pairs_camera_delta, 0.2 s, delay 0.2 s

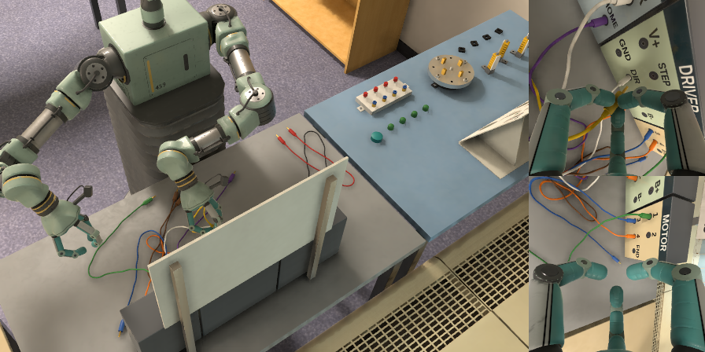R -431 174 1399, 50 67 55, 9 59 -80, 27, tips 0 -22 133, 19 11 132, -19 10 133. L -134 152 1565, 47 84 26, 50 -1 -86, 8, tips 0 10 130, 11 -5 132, -12 -5 132. Base. Camera 2317, 3 -61 -79

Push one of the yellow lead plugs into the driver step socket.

R: position x=+1 y=+0 z=+0 grip=-1 index index_x=+0 index_y=-1 index_z=+0 middle middle_x=+0 middle_y=+0 middle_z=+0 | L: position x=+18 y=+51 z=-27 rotation rx=-2.1 ry=+5.8 rz=+6.0 grip=-8 thumb thumb_x=+0 thumb_y=+0 thumb_z=+1 index index_x=-14 index_y=+2 index_z=-9 middle middle_x=+13 middle_y=+3 middle_z=-9 | base forward=+0 left=+0 turn_left=+0.0
